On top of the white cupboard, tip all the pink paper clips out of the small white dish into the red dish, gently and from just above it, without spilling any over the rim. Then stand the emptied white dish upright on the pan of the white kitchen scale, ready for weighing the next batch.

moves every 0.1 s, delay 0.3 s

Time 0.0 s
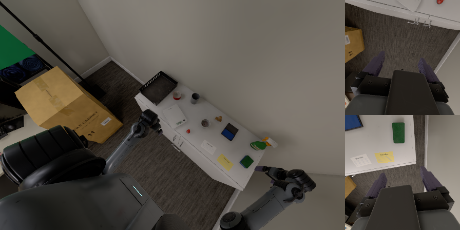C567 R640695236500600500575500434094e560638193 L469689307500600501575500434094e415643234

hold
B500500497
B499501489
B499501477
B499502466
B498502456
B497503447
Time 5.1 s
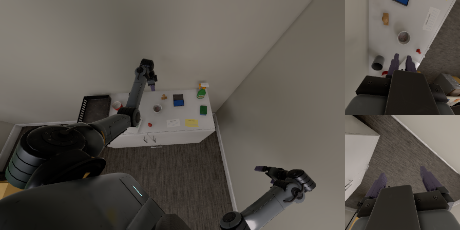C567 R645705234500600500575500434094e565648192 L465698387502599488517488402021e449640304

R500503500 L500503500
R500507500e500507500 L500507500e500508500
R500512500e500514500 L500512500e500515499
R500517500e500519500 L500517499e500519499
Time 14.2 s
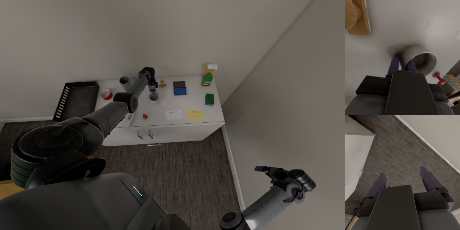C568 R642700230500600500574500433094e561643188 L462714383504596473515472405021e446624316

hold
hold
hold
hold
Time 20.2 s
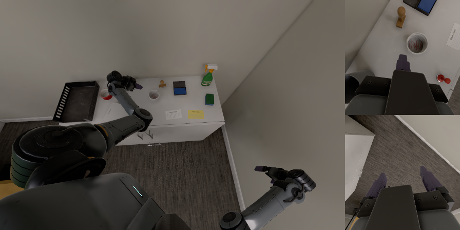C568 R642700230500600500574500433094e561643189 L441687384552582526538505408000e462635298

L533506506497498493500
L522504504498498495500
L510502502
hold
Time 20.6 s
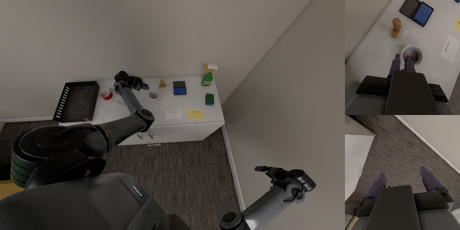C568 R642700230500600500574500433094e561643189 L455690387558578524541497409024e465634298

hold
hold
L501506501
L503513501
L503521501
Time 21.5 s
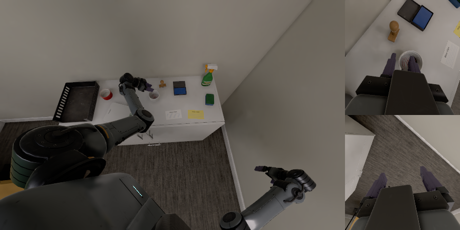C568 R642700230500600500574500433094e561643189 L460696388560577523542495409036e463635297

L502514501
L501507501
hold
hold
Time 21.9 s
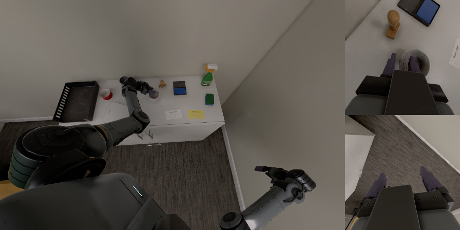C568 R642700230500600500574500433094e561643189 L462706389560576523542495409036e458637297

L500500500500500500464
hold
L500500500
hold
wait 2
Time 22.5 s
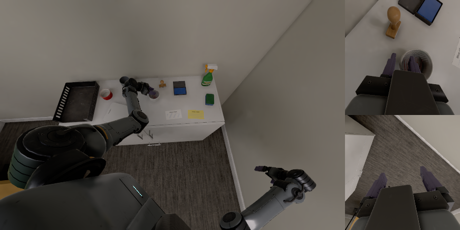C568 R642700230500600500574500433094e561643189 L462708389560576524542495409036e457637297

hold
hold
hold
hold
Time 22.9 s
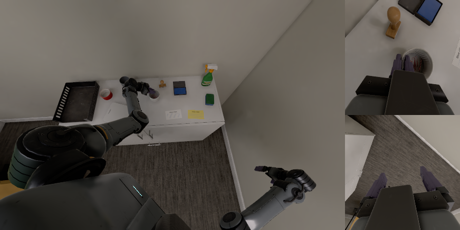C568 R642700230500600500574500433094e561643189 L462708389560576523542495409011e457637297

hold
hold
L500501499
hold
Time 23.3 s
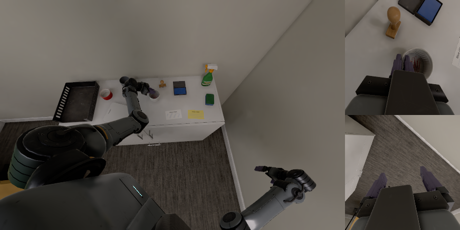C568 R642700230500600500574500433094e561643189 L462708389560577523542495409011e457637297

hold
hold
L500495499
L499487499
L496476500500501500500
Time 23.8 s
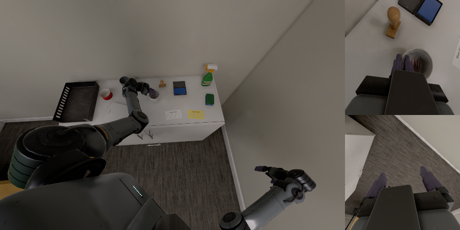C568 R642700230500600500574500433094e561643188 L462708389560576523542495409011e457638297

L489467501
L475467500501502501500
L462471498502503503500
L454476497504503508500
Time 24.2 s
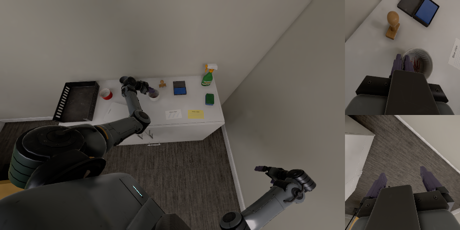C568 R642700230500600500574500433094e561643189 L462702388560577523542495409011e460637297

L451480497506503512500
L449483497507502514500
L449485497508502515500
L449488497508503515500
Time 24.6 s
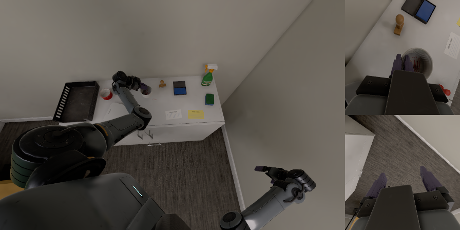C568 R641700230500600500574500433094e561643189 L447690387555580524539501408011e461634300

L449490497508502515500
L450491497508502515500
L451493497508502515500
L450494497509502515500
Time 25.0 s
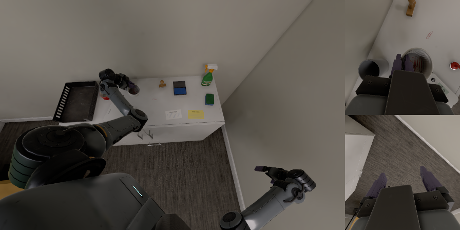C568 R642700230500600500574500433094e561643189 L424683386538587532533520408011e454637298

L450496496509503515500
L451497495509502515500
L455498496509502514500
L465499497509502513500e476510475
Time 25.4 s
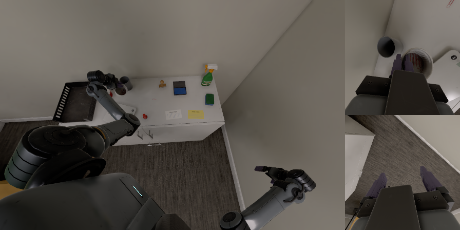C568 R642700230500600500574500433094e561643189 L402680385518588543522539411011e444642294

L476500498507502511500e482509475
L486501498505501508500
L492501499503500505500
hold
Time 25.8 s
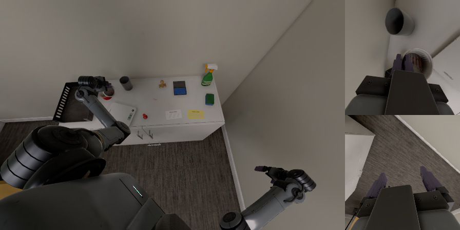C568 R641700230500600500574500433094e561643189 L383679384502584555509555417011e431647284

hold
L500499500
hold
L498500500501500501500
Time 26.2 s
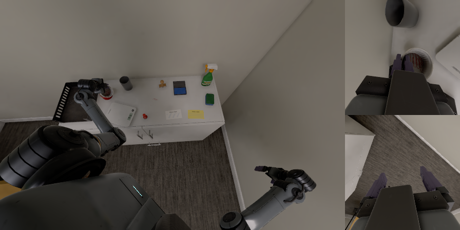C568 R642700230500600500574500433094e561643189 L379679383495581559503559419011e426649278

L493500504502500503500
L486500509504500507500
L479500515507500511500
L474502517509500513500e475498484
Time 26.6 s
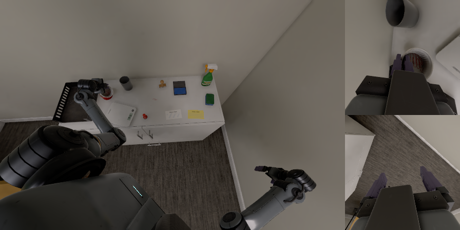C568 R642700230500600500574500433094e561643189 L379679383495580560503560420011e426649277

L474504517510500515500e478497486
L476506516510499515500e481497488
L479506513510499515500e486498492
L482504510509500514500
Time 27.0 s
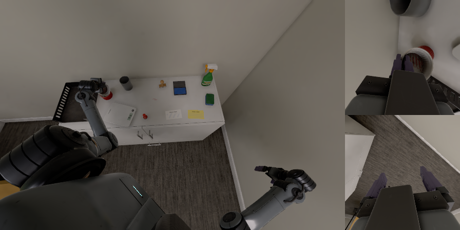C568 R641700230500600500574500433094e561643189 L370680389484573567494567426011e416648272

L487504507508500512500
L491503505507499511500
L497502502506499510500
L501501499506500508500
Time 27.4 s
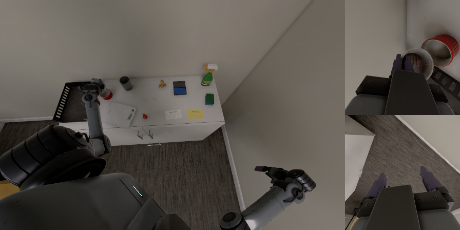C568 R642700230500600500574500433094e561643189 L361683395470557577478574436011e409647269

L503501498505500508500
L504501497505500508500
L504500497505500508500
L504500497505500508500
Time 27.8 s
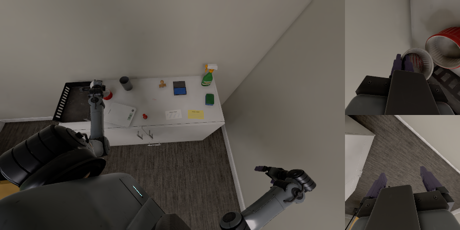C568 R642700230500600500574500433094e561643189 L359684396462544582468576444011e409647267

L504500498505500508500
L504500498505500508500e509503498
L504500498505500507500
L505500497505500507500
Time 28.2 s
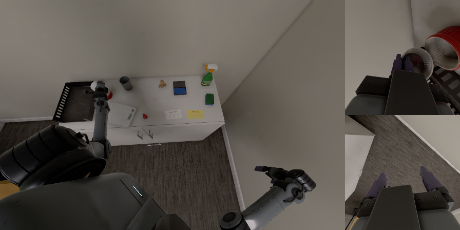C568 R642700230500600500574500433094e561643189 L361684395458533584459576450011e411648264

L505501497505500508500
L504502497506500509500
L504501497506500509500
L505500497506500509500
